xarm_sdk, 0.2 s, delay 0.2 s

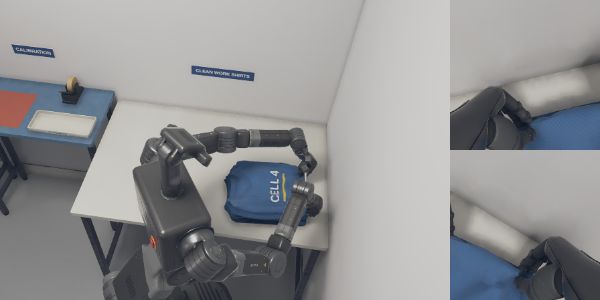R 573 4 881, -10 37 -92, 86 -42 -27, 3, tips 18 40 124, 21 58 126, 4 57 126, -13 53 122, -28 54 109. L 646 148 879, -29 -7 -95, -95 18 27, 2, tips 17 -37 124, 22 -54 126, 4 -54 126, -13 -50 121, -28 -52 109. Base. Camera -226 -778 2444, 30 58 -76, 91 -42 4
right.set_servo_cartesian([573.2, 4.4, 880.9, -163.7, -16.2, 59.2])
right.set_gripper_position(25)
right.move_thumb(17.9, 39.8, 124.1)
right.move_index(21.1, 58.3, 126.4)
right.move_middle(4.1, 57.0, 126.0)
right.move_ring(-12.7, 53.0, 121.8)
right.move_little(-27.8, 54.2, 109.5)
left.set_servo_cartesian([646.2, 148.4, 878.7, 164.1, -6.9, -98.6])
left.set_gripper_position(17)
left.move_thumb(16.9, -36.8, 123.7)
left.move_index(21.9, -53.7, 126.3)
left.move_middle(4.1, -53.7, 125.5)
left.move_ring(-12.7, -49.9, 121.4)
left.move_little(-27.8, -51.9, 109.2)
base.move(0.0, 0.0, 0.0)

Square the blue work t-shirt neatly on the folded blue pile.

right.set_servo_cartesian([573.4, 4.4, 880.5, -163.8, -16.2, 59.2])
right.set_gripper_position(65)
right.move_thumb(14.0, 34.2, 124.2)
right.move_index(21.0, 58.0, 124.9)
right.move_middle(4.2, 58.5, 125.1)
right.move_ring(-12.6, 58.5, 121.8)
right.move_little(-27.6, 60.5, 109.5)
left.set_servo_cartesian([646.7, 148.5, 878.3, 164.1, -6.9, -98.6])
left.set_gripper_position(57)
left.move_thumb(14.2, -35.8, 124.5)
left.move_index(20.5, -59.3, 124.9)
left.move_middle(4.1, -59.4, 125.1)
left.move_ring(-12.6, -58.4, 121.3)
left.move_little(-27.5, -60.8, 109.2)
